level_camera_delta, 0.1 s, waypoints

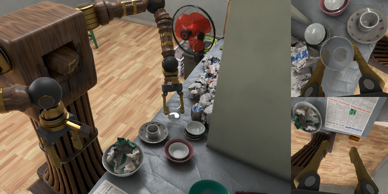R -240 554 454, 0 100 0, -58 0 -82, 60. L 98 766 850, 5 79 -61, -100 -1 -10, 58. Camera 829, -2 63 78, 100 4 0

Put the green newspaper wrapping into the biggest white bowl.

R500500500501500500500 L500523498496499500492
